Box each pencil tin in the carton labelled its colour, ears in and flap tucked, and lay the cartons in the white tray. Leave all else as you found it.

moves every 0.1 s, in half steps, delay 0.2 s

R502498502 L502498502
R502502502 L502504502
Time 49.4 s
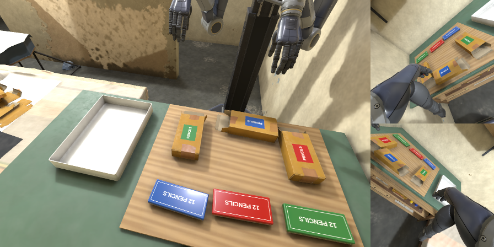C548 R500575446500600500483500401096t515488623i521606624m504606625r487607622l472604602e536584502 L579580400500600500517500599096t515512623i521394624m504394625r487393622l472396602e634580456

R502514502e500516500 L502516502e500516500
R504530502e498534500 L504530500e498534498
R504542500e502544500 L504542500e500544500
R502552500e517544496 L502550500e506544505
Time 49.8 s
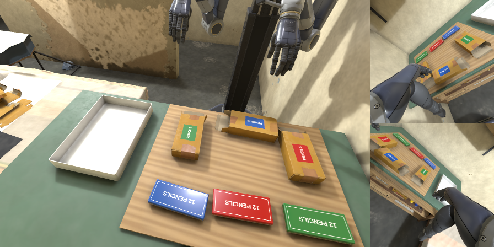C548 R500579446500600500483500401096t515488623i521606624m504606625r487607622l472604602e537587502 L579584400500600500517500599096t515512623i521394624m504394625r487393622l472396602e634584456

R502546502e513542495 L502546502e504542504
R504540502e504540498 L502542502e502540502
R502538502e500540500 L502538502e500540500
R502538502e498540500 L502538502e500540500
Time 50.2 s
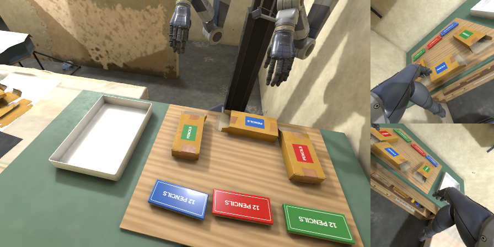C548 R500588446500600500483500401096t515488623i521606624m504606625r487607622l472604602e539595501 L579593400500600500517500599096t515512623i521394624m504394625r487393622l472396602e635591457

R502536500e496540502 L502536502e500540498
R502538502e498540502 L502538502e500540498
R502536502e494540503 L502536500e498540498
R502524502e479536508 L504526500e493538493
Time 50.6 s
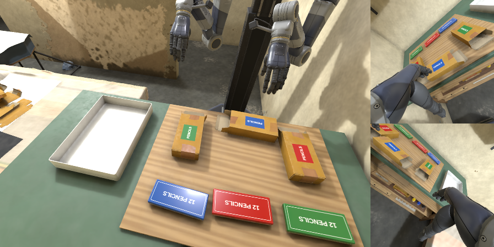C548 R500597446500600500483500401096t515488623i521606624m504606625r487607622l472604602e539603501 L579602400500600500517500599096t515512623i521394624m504394625r487393622l472396602e635600457

R502510502e481520506 L502510502e494520495
L502500502
hold
R504500500
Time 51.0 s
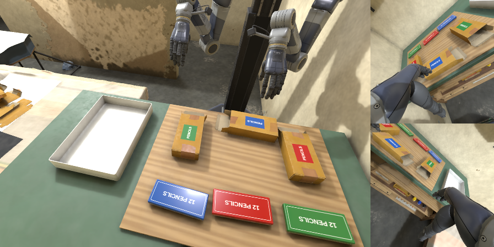C548 R500601446500600500483500401096t515488623i521606624m504606625r487607622l472604602e536610502 L579606400500600500517500599096t515512623i521394624m504394625r487393622l472396602e634607456

hold
hold
B505496499
B515489498
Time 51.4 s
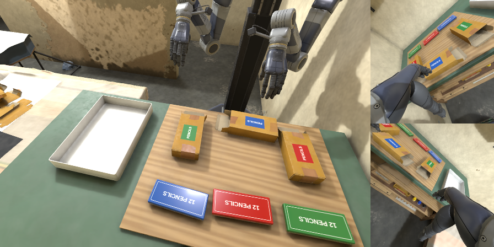C548 R500602446500600500483500401096t515488623i521606624m504606625r487607622l472604602e536610502 L579606400500600500517500599096t515512623i521394624m504394625r487393622l472396602e634607456

B527480498
B536473497
B542468496
B546465495
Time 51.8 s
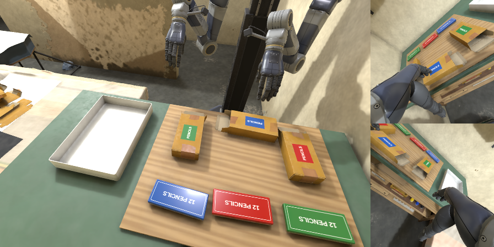C548 R493601440500600500482500402096t515488623i521606624m504606625r487607622l472604602e531610497 L572606394499600500517500598096t515512623i521394624m504394625r487393622l472396602e628607451

B547465495
B544467495
B538471496
B531477497
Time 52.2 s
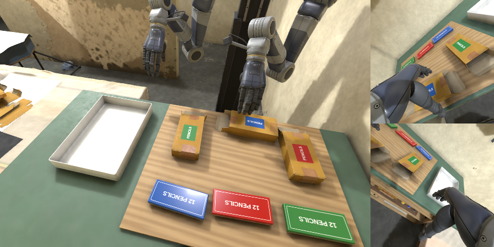C548 R472602423500600500481500402096t515488623i521606624m504606625r487607622l472604602e512610481 L551606376500600501519499598096t515512623i521394624m504394625r487393622l472396602e609607433

B521484498
B509493499
hold
hold
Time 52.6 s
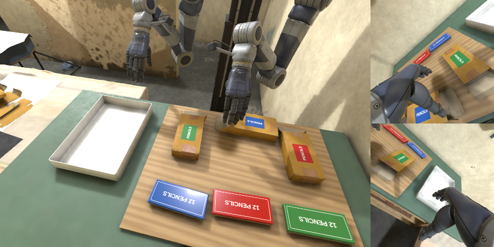C548 R461602414501600500480501402096t515488623i521606624m504606625r487607622l472604602e500610470 L539606366500600501520499598096t515512623i521394624m504394625r487393622l472396602e596607421

hold
hold
hold
hold
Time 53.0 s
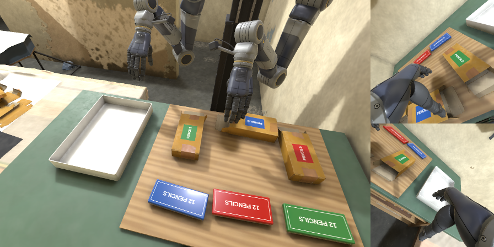C548 R462601415500600500480500402096t515488623i521606624m504606625r487607622l472604602e499610470 L540606367500600500520500598096t515512623i521394624m504394625r487393622l472396602e595607421

hold
hold
hold
R514500483502488498500 L516498480500500502500
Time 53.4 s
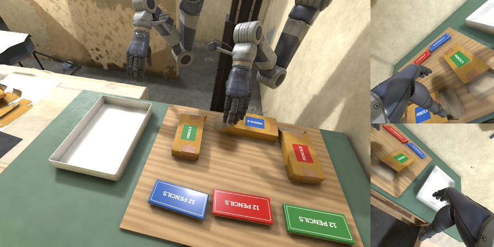C548 R461602415500600500480500402096t515488623i521606624m504606625r487607622l472604602e499610470 L539606367500600500520500598096t515512623i521394624m504394625r487393622l472396602e595607421

R526502465502474496500e471496493 L531498457502500504500t500499500i500501500r500501500l500501500
R531502455503468494500e461492490 L547500437501498506500m500501500
R536500452503466494500 L557498424501498506500r500502500
R536500452503466494500 L561498418501500508500r500501500
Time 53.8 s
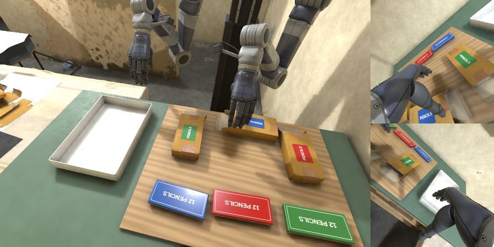C548 R465602409502600502493502400096t515488623i521606624m504606625r487607622l472604602e496610469 L543606360498600501520499598096t515511623i521395624m504394625r487394622l472397603e596607420

R535502454503466494500 L561498418499500508500t500499501i500501501m500502500r500501500l500500501
R535502454505466494500 L561498418499498508500
R536500452503466494500 L559498418501498508500r500501500l500501501
R536500452503466492500 L561498418501498506500
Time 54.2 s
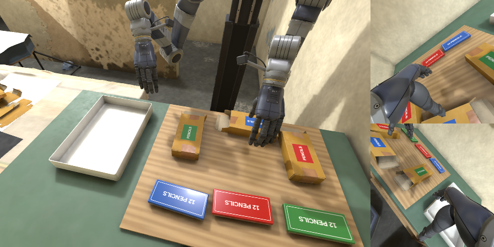C548 R473603397506600507523506403096t515488623i521606624m504606625r487607622l472604602e482606466 L558606340492600502519500598096t515511623i521396625m504396625r488395622l472396603e599606414

R536502452503464492500 L562498416499500506500t500499500i500501500m500501500r500501500
R536502452503464494500 L562498416499500508500
R536500452503466494500 L561498418499498508500t500498501i500501501r500501500l500501501
R535500454503466494500 L561496420499498508500m500501500
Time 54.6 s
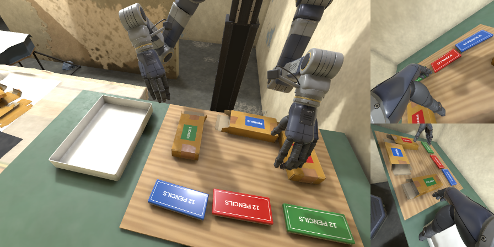C548 R480603388508599512546507411096t515488623i521606624m504606625r487607622l472604602e474602460 L570606323487599503519499598096t515510624i521397625m504397625r488396622l472397603e600603407

R535502454503466494500 L559496420501498508500i500502501r500502500
R536502452503466494500 L559498418501498508500i500501500m500502500r500501500
R536502452503466494500 L559498418499498506500i500500499r500501500
R536502452503466492500 L561498418499498506500t500496501i500499500r500501500
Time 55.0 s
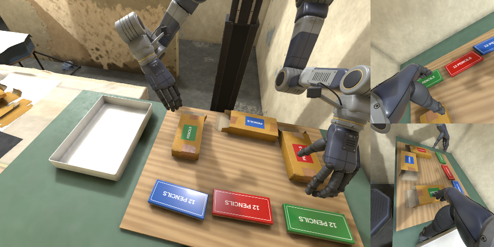C548 R488604377509598517568507427096t515488623i521606624m504606625r487607622l472604602e467596449 L582605305481598504518499598094t515507624i521399626m504397625r488398622l472400604e602596396

R535500454503466492500 L559500420499498508500t500499500i500500499m500501500l500499500
R535500454503466494500 L552518431499498506500i500501500
R536502452503466494500e500458430 L540538448500498504500i500501500
R536502452503466494500e506454428 L521550472
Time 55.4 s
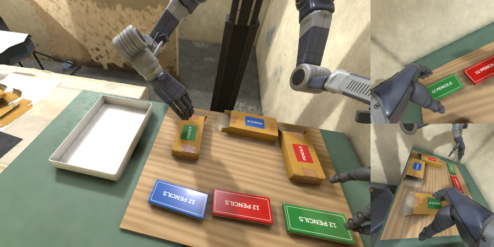C548 R497604365508597523587505451096t515488623i521606624m504606625r487607622l472604602e464587431 L597607285475597505517499599091t515506625i521400625m504399625r488399622l472399604e609583381

R533502453503466494500 L507550493
R533512455503466494500 L500532504498500500500
R530526461501470494500
R519540478500482496500 L500500504
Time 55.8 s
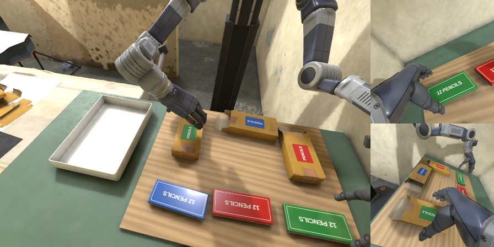C548 R504606354505596528597502476096t515488623i521606624m504606625r487607622l472604602e467577416 L599617281474596505517500599092t515507624i521400625m504399625r488399622l472399604e611581380

R507548493
R500532502
hold
hold
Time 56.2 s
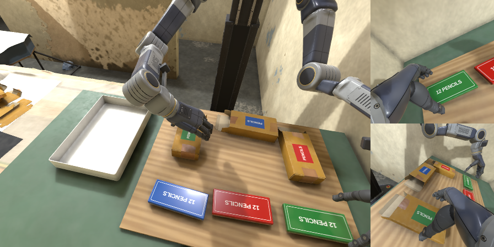C548 R507614350505595529599500484096t515488623i521606624m504606625r487607622l472604602e471577411 L599617281474597504517500599092t515507624i521400625m504399625r488399622l472399604e611582380

R502500502 L500498502
hold
hold
hold
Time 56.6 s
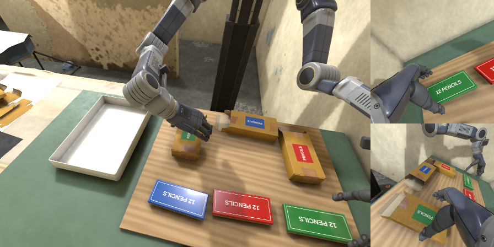C548 R507615351505596529599500483096t515488623i521606624m504606625r487607622l472604602e471577412 L599617281474597504517500599092t515507624i521400625m504399625r488399622l472399604e611582380

hold
hold
R500496504 L502496504
hold
L500498504
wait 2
R499516506 L500514502t500499500r500502500
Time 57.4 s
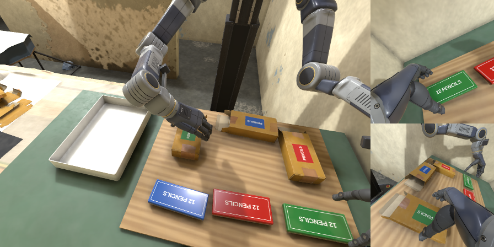C548 R507614351505596529599500483096t515488623i521606624m504606625r487607622l472604602e471577412 L599616281474597504517500599092t515507624i521400625m504399625r488399622l472399604e611582380

R497534508 L502530502t500495501i500503501m500502500r500503500l500503501
R497544506 L502542502t500497500i500503500m500503500r500503500l500499500
R500546502t500504501i500496501m500496500r500496500l500497502 L502546502t500496501m500502500r500505500l500505502
R502542502t500512501i500488501m500488500r500488500l500491505 L502542502t500499499m500503500r500503500l500511504
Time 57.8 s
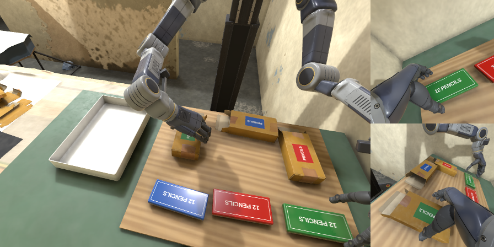C548 R506619351505596529599500483096t515488623i521606624m504606625r487607622l472604602e471579413 L599621281474597504517500599089t515504625i521401626m504400625r488401622l472401605e611583381

R500534502t500511501i500488501m500488500r500488500 L502532502t500491499i500508499m500511500r500511500l500505502
R500518502t500510500i500491500m500488500r500488500l501491504 L500516502t500491499i500512500m500512500r500512500l501506503
Rt499506502i500500501m500502500r500501500l500499500 Lt500489500i500512500m500512500r500512500l501510501
Rt498513502i500498501m500502500r500499500 L500500502m500508500r500506500l501508502
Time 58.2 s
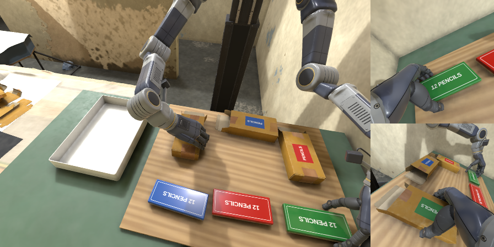C548 R506627351505596528599499484087t516494624i521596625m504596625r487596621l473599605e473581413 L600630281474596504517500599070t515496624i521410625m504410625r488411621l472407608e611583381

R500504504t498521503i500494502m500500501l499502499 Lt500492500i500501500m500499500r500501500l500503500
Ri500491501m500497500r500498500l499497502 Lt500485500i500503500m500499500r500501500
R502500504m500496500l499495503 Lt500480499i500506500m500501500r500502500
R502498502t500518502i499490502r500497501l499501500 Lr500502500
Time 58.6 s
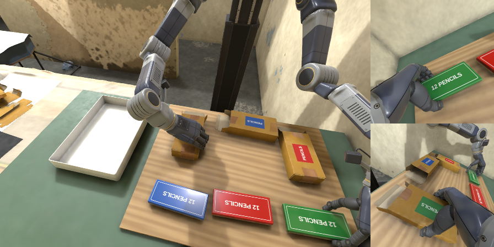C548 R506627351505596528599500483088t515496624i521599625m504598626r487597621l472601604e473581414 L600630281474597504517500599067t516495624i521413625m504413625r488414621l473415609e612583381

Ri500491502l499498501 Lt499481499i500510500m500506500l500502500
Rt499518502
Rr501498500 Lr500503500
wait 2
R500476502 L500478502
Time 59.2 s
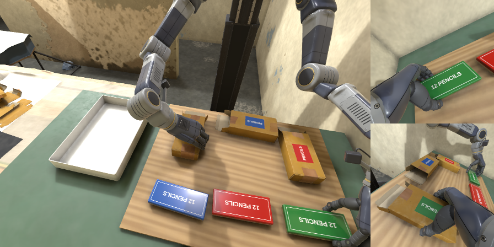C548 R506627351505596528599500483087t516496625i521598626m504597625r488597622l472601604e473581414 L600630281474597504517500599065t516493625i521413625m504413625r488413621l472416609e611584381

R500448502e487482494 L500452502
R502424502500502500500t497518501l500498501e483476492 L500424500
R502414504500506500500e485476492 L499412506
R503424506500516500500 L498412522
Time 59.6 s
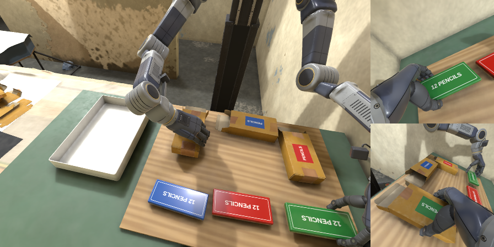C548 R506618351505596529599500483087t516496625i521598626m504598625r488597622l472600605e471579413 L600621281474597504517500599065t515493625i521413625m504413626r488413621l472416609e611583381

R507446507502526500500 L494422540
R507468507502534500500 L489442563
R507482507500536500500 L487460583502502500500
R507486507500534500500 L488470593
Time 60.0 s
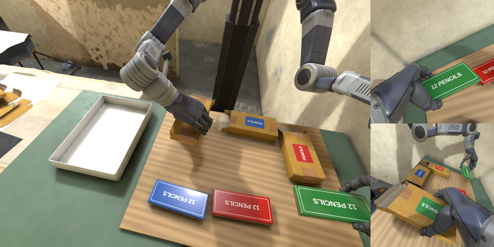C548 R508605352510596528594501465086t515496624i521598626m504597625r488597622l472600605e468579416 L598604289474597504516501599065t515493625i521413625m504413626r488413621l472416609e609586383

R509488507500534500500 L486470595502504500500
R509490507500534500500 L486472595
R507490507500534500500e497520528 L486472595
R507488507500534500500e497518528 L488472595502502500500
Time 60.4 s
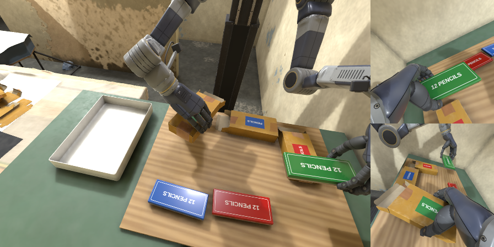C548 R509603353516596525583501444086t515496624i521598626m504597625r488597622l472600605e467583421 L595598307475597504518500598065t515493625i521413625m504413626r488413621l472416609e608593391

R509488507498534500500e501520526 L486472595
R509488507498534500500 L486472595502504500500
R509488507500534500500 L488474591
R509488507500534500500 L490478575
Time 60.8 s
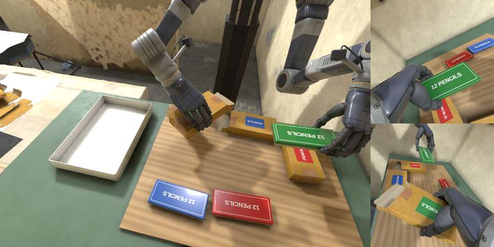C548 R511600354522596519565500424086t515496624i521598626m504597625r488597622l472600605e467588428 L592592327475597504518500598065t515493625i521413625m504413626r488413621l472416609e606600400

R509490507500536500500 L492484555
R509490507500536500500 L495490530
R509490507500534500500 L499496510
R509488507500534500500
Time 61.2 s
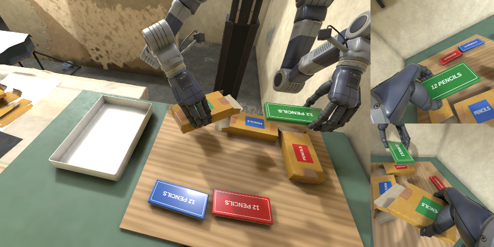C548 R513598355527596511539500408086t515496624i521598626m504597625r488597622l472600605e470593433 L590588342475597505519500598065t515493625i521413625m504413626r488413621l472416609e606603405

R509488507500534500500 L502500502
R509488509500534500500
R511490509500534500500e506504501
R511488507500534500500e504502496
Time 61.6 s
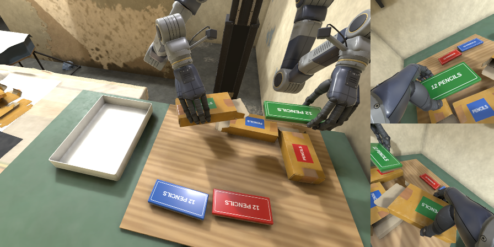C548 R515596355529596505517500401086t515496624i521598626m504597625r488597622l472600605e472595435 L590588342475597506520499598065t515493625i521413625m504413626r488413621l472416609e606603405

R509488507500534500500
R509490507502532500500
R509490507502528500500t499517502m501497500r499497500l500499500
R506494505500518502500
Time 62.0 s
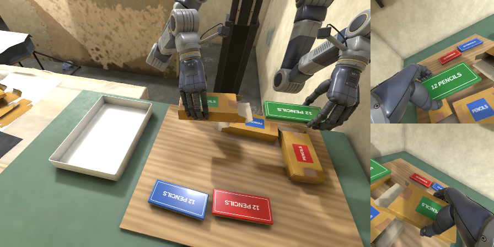C548 R517593357529596497487500401086t515496624i521598626m504597625r488597622l472600605e474597434 L590588342475597506520499598065t515493625i521413625m504413626r488413621l472416609e606603405

hold
R500498502500500500500t498518502l499498501
hold
L496498502500502502500
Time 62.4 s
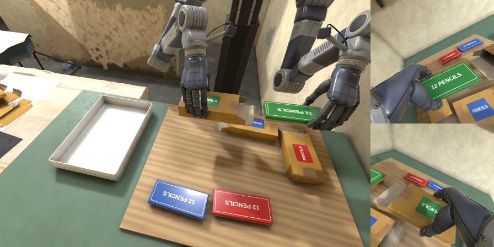C548 R518593357528596494479500402087t516496625i521598626m505597625r487596621l473598605e475597433 L590588342475597506520499598065t515493625i521413625m504413626r488413621l472416609e606603405

L476496497498506500500
L454496495498508496500
L437506503498506496500
L426514514498504498500
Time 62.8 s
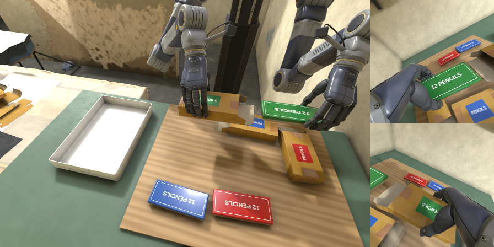C548 R518593357528596494480500402087t516496625i521598626m505597625r487596621l472598606e475597433 L586588341476597506523500597065t515493625i521413625m504413626r488413621l472416609e605603405

L425512520
L427506522
L429504520
R502500502 L429504520
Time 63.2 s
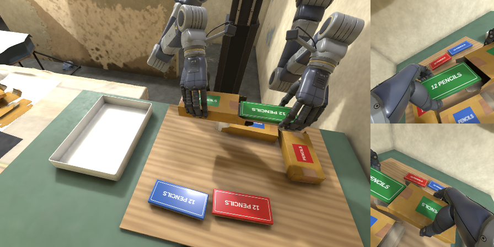C548 R518593357528596494480500402087t516496625i521598626m505597625r487596621l472598606e475597433 L570590344478597506525500597065t515493625i521413625m504413626r488413621l472416609e602604408

Rt497518501m500498500r501497501 L436506519
L446506516
L456506513
Rt497518502r501498500l499500500 L466506512t500486499i500507500m500504499r500502500
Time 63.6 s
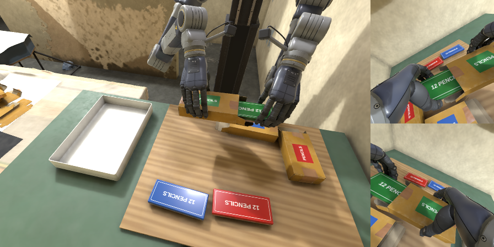C548 R518593357528596494480500402087t516496624i521598626m505597625r487596622l472598606e475597433 L555592348478597506525500597065t515493625i521413625m504413626r488413621l472416609e598604410

L481504508t500495500i500502500m500501500r500501500
Lt500501500i500499500m500499500r500499500l500499500
Lt500502500i500498500m500498500r500498500l500497500
Lt500503500i500497500m500496500r500496500l500496500
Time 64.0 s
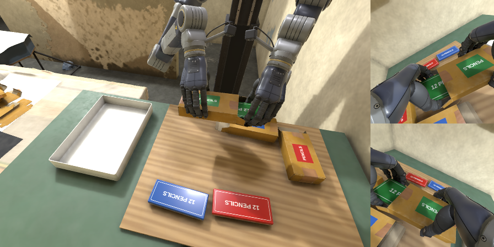C548 R518593357528596494480500402087t515496624i521598626m505597625r488596622l472599605e475597433 L549593349478597506525500597067t515494624i521412625m504412626r488412621l472416609e596604411

Lt500504500i500496500m500495500r500495500l500496500
Lm500497500
Rt499518502l500501500 Ll500494498
Li500499500
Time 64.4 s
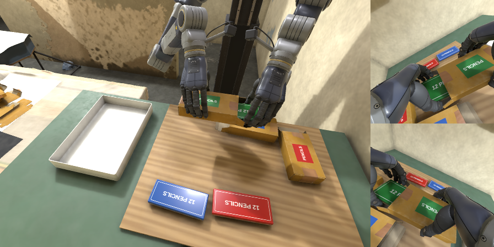C548 R518593357528596494480500402087t515496625i521598626m504597625r488596622l472599605e475597433 L549593349478597506525500597074t515498625i521409625m504408626r488408621l472411609e596604411

Ll500496499
Rm499497501r500497501l499502499
Rt500517502l499503498
hold
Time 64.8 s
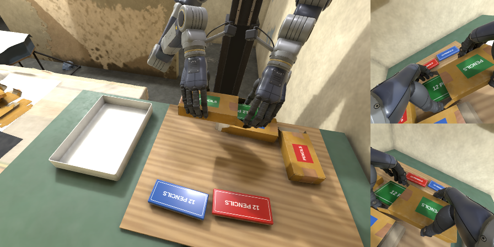C548 R518593357528596494480500402087t514496625i521598626m504598625r488597622l472600604e475597433 L549593349478597506525500597076t515499624i521408625m504407626r488407621l472406607e596604411

hold
Rt502517502m500496500r500498500l501501500
hold
L502500500
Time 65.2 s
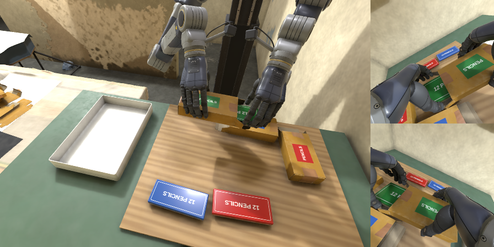C548 R518593357528596494480500402087t514496625i521598626m504598626r488597622l471603603e475597433 L549593349478597506525500597077t515499624i521408625m504407626r488407621l472406607e596604411

hold
hold
hold
L522502498502500504500
L545508495505498507500
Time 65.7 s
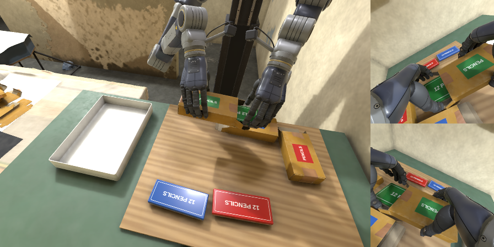C548 R518593357528596494480500402086t514496625i521598626m504598626r488597622l472603603e475597433 L549593349478597506525500597077t515499624i521408625m504407626r488407621l472406607e596604411

L563512491507496509500
L572514490507496511500t500496500i500504500m500504500r500504500l500503501
Rt502517502r499497501 L564512507505496511500i500502500m500501500
L545508527505498511500t500497500i500503500m500503500l500502501
